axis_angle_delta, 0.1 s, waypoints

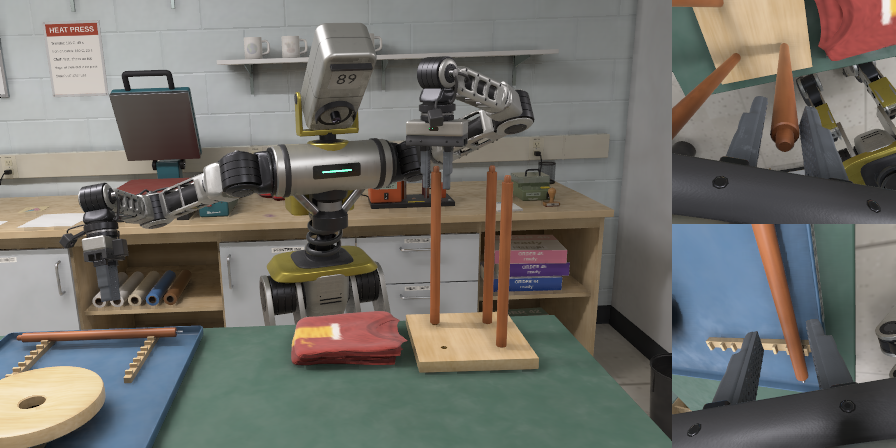R 191 -531 104, 37 4 -93, -90 26 -34, 38. L 406 117 328, 0 0 -100, -65 -76 0, 29. Base. Camera 1479 -404 553, -93 27 -25, 29 96 -3

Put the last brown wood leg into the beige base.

right position: 0.0 0.0 -0.2; rotation: -0.20 0.52 0.83 0.5; gripper: 3.1
left position: 0.0 0.0 -0.1; rotation: 0.00 0.00 1.00 2.0
base: 0.0 0.0 0.0
